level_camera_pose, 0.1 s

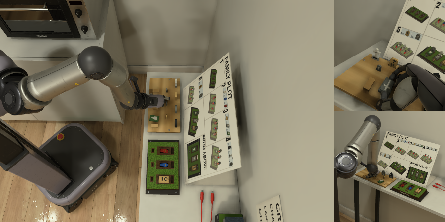R -35 1052 578, 5 86 51, 99 1 -10, 21, tips 14 16 91, 14 62 92, 6 37 57, -8 34 51. Base. Camera 1065, 0 90 44, 100 0 0
R491763395505586551599501490021t500500500i500500500m500500500r500500500 B500500500

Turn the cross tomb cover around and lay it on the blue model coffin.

R491759393508585552599501483006t500502499i500496499m500500499r500501498
